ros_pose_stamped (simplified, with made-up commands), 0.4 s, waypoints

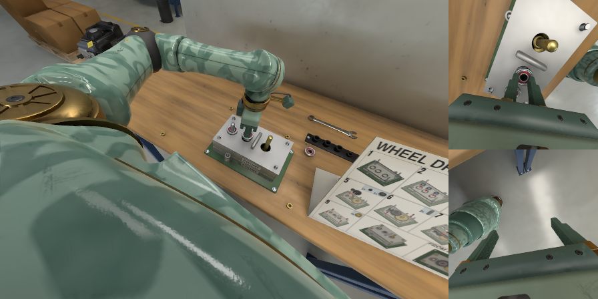R 120 -526 130, 0 -1 -100, 1 -100 1, 110. L 393 177 132, 1 0 -100, -92 -39 -1, 20. Base. Head 40 60. Camera 106 43 539, 38 32 -87, 64 -77 0
right_pose: {position: {x: 0.1201, y: -0.5264, z: 0.1296}, orientation: {x: 1.000, y: 0.003, z: -0.001, w: 0.004}}
right_gripper: {position: 0.1100}
left_pose: {position: {x: 0.3927, y: 0.1769, z: 0.1315}, orientation: {x: -0.833, y: 0.553, z: -0.001, w: 0.003}}
left_gripper: {position: 0.0200}
base: {forward: 0.0000, left: 0.0000, turn_left: 0.000}
head: {pan: 0.699, tilt: 1.050}

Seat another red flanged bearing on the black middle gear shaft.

right_pose: {position: {x: 0.1199, y: -0.5267, z: 0.1294}, orientation: {x: 1.000, y: 0.003, z: -0.001, w: 0.004}}
left_pose: {position: {x: 0.3927, y: 0.1773, z: 0.1235}, orientation: {x: -0.833, y: 0.553, z: -0.002, w: 0.002}}
base: {forward: 0.0002, left: 0.0000, turn_left: 0.000}
